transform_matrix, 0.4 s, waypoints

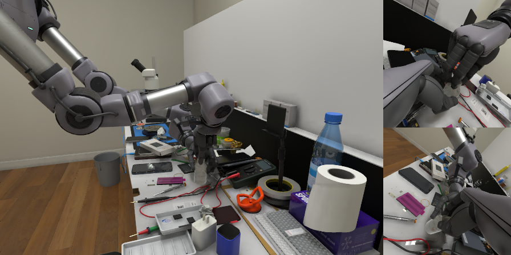R 539 -111 86, 0 0 -100, 10 99 0, 12, tips 21 31 124, 22 59 126, 5 57 125, -12 43 56, -28 40 50. L 541 -105 48, -35 -79 -50, -91 42 -2, 31, tips 21 -23 124, 23 -71 125, 5 -68 124, -12 -43 56, -28 -40 50. Base. Camera 319 -733 378, 28 92 -28, 96 -29 -1
right matrix: -0.995 0.102 0.002 0.539 0.102 0.995 -0.002 -0.111 -0.002 -0.002 -1.000 0.086; gripper: 0.012; thumb: 0.021 0.031 0.124; index: 0.022 0.059 0.126; middle: 0.005 0.057 0.125; ring: -0.012 0.043 0.056; little: -0.028 0.040 0.050
left matrix: -0.220 -0.909 -0.354 0.541 -0.447 0.416 -0.792 -0.105 0.867 -0.016 -0.498 0.048; gripper: 0.031; thumb: 0.021 -0.023 0.124; index: 0.023 -0.071 0.125; middle: 0.005 -0.068 0.124; ring: -0.012 -0.043 0.056; little: -0.028 -0.040 0.050
base: 0.000 0.000 0.000

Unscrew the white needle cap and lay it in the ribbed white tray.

right matrix: -0.992 -0.130 0.000 0.536 -0.130 0.992 0.002 -0.110 -0.001 0.002 -1.000 0.087; gripper: 0.000; thumb: 0.016 0.071 0.103; index: 0.020 0.036 0.115; middle: 0.005 0.038 0.114; little: -0.027 0.040 0.051
left matrix: -0.208 -0.906 -0.369 0.536 -0.455 0.423 -0.783 -0.103 0.866 0.005 -0.500 0.041; gripper: 0.016; thumb: 0.024 -0.070 0.101; index: 0.021 -0.043 0.115; middle: 0.005 -0.044 0.114; little: -0.027 -0.039 0.051
